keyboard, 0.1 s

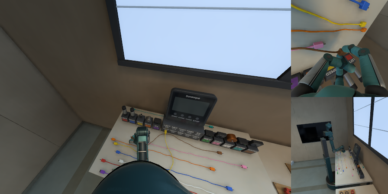R -91 779 305, -51 79 35, -65 -62 44, 25, tips 0 30 107, 15 9 151, -14 8 150. Base. Head -8 45. Camera 848, 0 71 70, 100 0 0

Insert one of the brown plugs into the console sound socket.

> d20 r1 s11 e3 x15
